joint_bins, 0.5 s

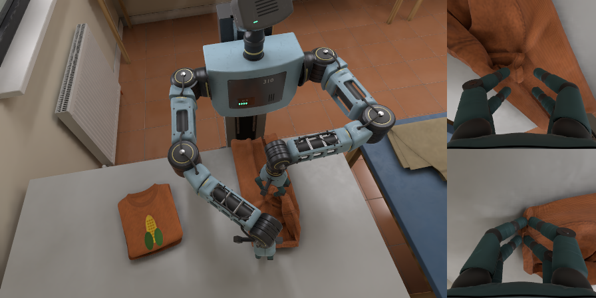R joints 83 12 -90 56 86 -83 -126, 582 -66 825, 1 3 -100, -98 17 0, 0, tips 19 2 130, 19 17 130, -19 10 132, -19 -6 132. L joints 88 21 -91 107 87 -89 138, 388 5 867, 0 0 -100, -62 -78 0, 36, tips 18 26 131, 19 -26 131, -19 -26 131, -19 26 131. Torso joints 619. Base. Camera 760 -166 1753, -53 2 -84, 14 99 -6

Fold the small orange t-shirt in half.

128 128 128 128 128 128 128 0 128 128 128 128 128 128 128 128 128 128 128 128 119 127 120 125 117 136 128 81 128 128 128 128 128 128 128 128 128 128 128 128 128 128 128 128
